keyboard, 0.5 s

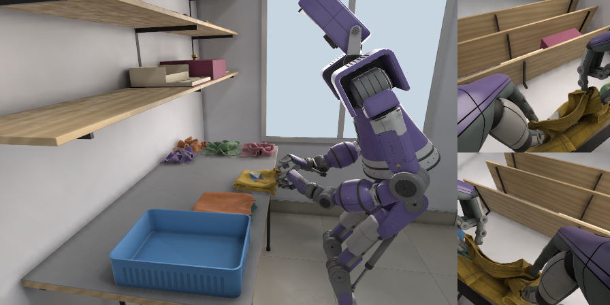R 223 531 1282, -85 47 -22, -46 -88 -11, 9, tips 15 29 125, 15 64 126, 6 43 71, -10 40 66. L 201 532 1156, -68 47 56, 37 88 -29, 2, tips 15 -35 124, 16 -61 124, 6 -44 74, -10 -40 66. Base. Camera 569, -1 32 95, 100 3 0

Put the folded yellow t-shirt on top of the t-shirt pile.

R> d27 r2 s1 z11 thumb 0 -4 0 index 0 4 0 middle 0 1 2 L> d25 r2 s10 z16 thumb 0 7 0 index 0 -7 1
